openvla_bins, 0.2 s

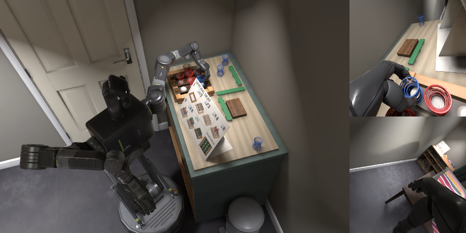R -126 334 1205, 8 61 79, 69 54 -49, 96, tips 15 -12 123, 21 106 124, 4 106 125, -13 107 122, -28 104 102. L 187 -270 2064, -6 78 63, -85 -37 37, 40, tips 15 -18 124, 23 -73 126, 6 -73 125, -10 -42 57, -22 -42 51. Base. Camera 1607, -8 -61 -79

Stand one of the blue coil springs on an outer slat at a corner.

128 128 128 128 128 128 255 128 128 128 128 128 128 128 128 128 128 128 128 128 128 128 128 129 129 128 128 128 68 128 128 128 128 128 128 128 128 128 128 128 128 128 128 128 128 128 128
